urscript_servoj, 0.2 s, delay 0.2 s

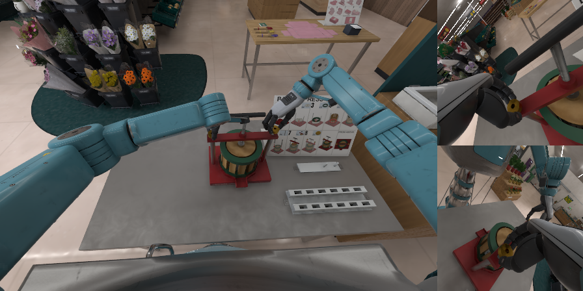R joints 64 33 -47 61 93 -96 -85, 511 -236 261, 0 0 -100, -27 96 0, 25, tips 15 27 124, 24 68 126, 6 67 125. L joints 68 8 -79 89 28 -95 86, 511 0 248, 0 0 -100, -97 -22 0, 26, tips 15 -25 124, 24 -66 125, 7 -67 124. Torso joints 407. Base. Head -3 53. Camera 112 -4 696, 60 -3 -80, -5 -100 0
servoj([1.1105, 0.5769, -0.8227, 1.0660, 1.6315, -1.6769, -1.4777]) # right
rq_move(188) # right
set_thumb([0.015, 0.027, 0.124]) # right
set_index([0.024, 0.068, 0.126]) # right
set_middle([0.006, 0.067, 0.125]) # right
servoj([1.1931, 0.1452, -1.3727, 1.5569, 0.4866, -1.6580, 1.5015]) # left
rq_move(185) # left
set_thumb([0.015, -0.025, 0.124]) # left
set_index([0.024, -0.066, 0.125]) # left
set_middle([0.007, -0.067, 0.124]) # left
set_torso([0.407])
set_base([0.000, 0.000, 0.0000])
set_head([-0.0514, 0.9230])

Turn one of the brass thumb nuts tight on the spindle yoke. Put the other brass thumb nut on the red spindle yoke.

servoj([1.1163, 0.5678, -0.8253, 1.0398, 1.6272, -1.6769, -1.4936]) # right
rq_move(227) # right
set_thumb([0.016, 0.040, 0.121]) # right
set_index([0.023, 0.062, 0.124]) # right
set_middle([0.006, 0.061, 0.124]) # right
servoj([1.1935, 0.1449, -1.3720, 1.5548, 0.4868, -1.6569, 1.5003]) # left
rq_move(225) # left
set_thumb([0.016, -0.037, 0.122]) # left
set_index([0.023, -0.061, 0.124]) # left
set_middle([0.006, -0.063, 0.123]) # left
set_base([0.000, 0.000, -0.0002])
